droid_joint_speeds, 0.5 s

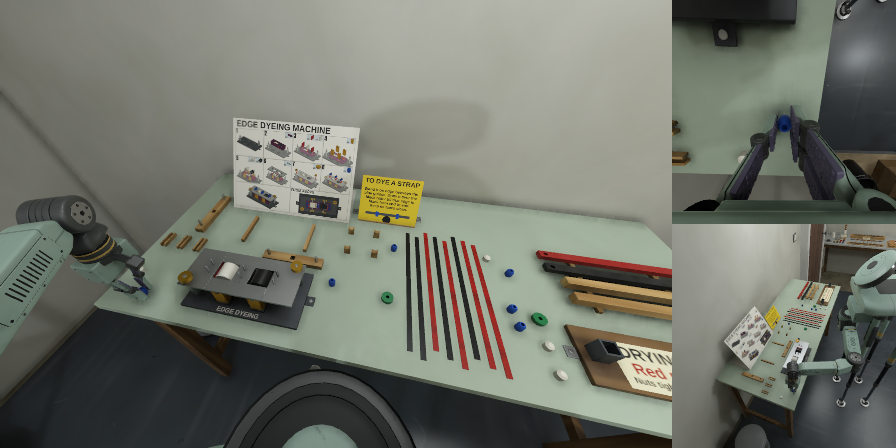R joints -91 93 88 86 87 92 113, 614 423 30, 0 0 -100, -95 32 0, 15. Torso joints 620. Base. Camera 237 -12 554, 71 -11 -70, -15 -99 0

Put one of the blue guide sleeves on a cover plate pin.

[0.02, 0.22, -0.15, 0.29, -0.25, 0.12, -1.52, 1.00, 0.000, 0.000, 0.000, 0.000]
